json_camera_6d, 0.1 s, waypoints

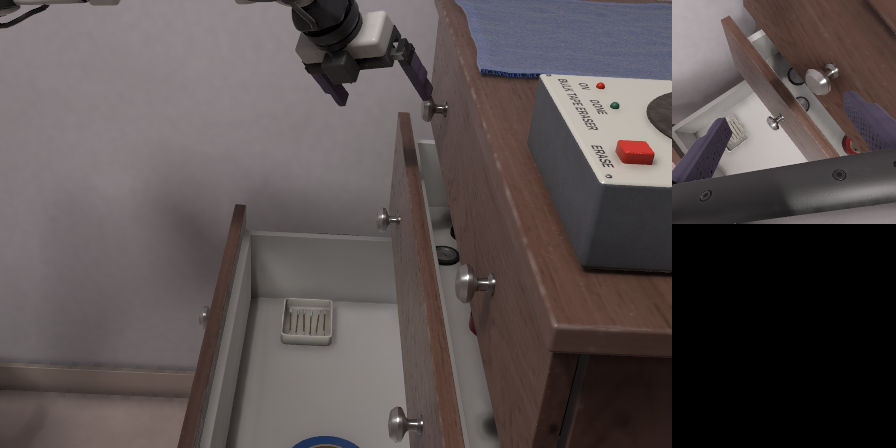R 57 -166 1066, 45 47 76, 86 1 -52, 110. Camera 1125, 5 -86 -50
{"arm": {"position": [0.057, -0.166, 1.066], "rotation": [0.256, -0.880, 0.399, 0.856, 0.014, -0.517], "gripper": 0.110}}

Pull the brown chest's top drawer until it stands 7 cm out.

{"arm": {"position": [0.060, -0.167, 1.065], "rotation": [0.112, -0.862, 0.494, 0.902, -0.120, -0.414], "gripper": 0.110}}
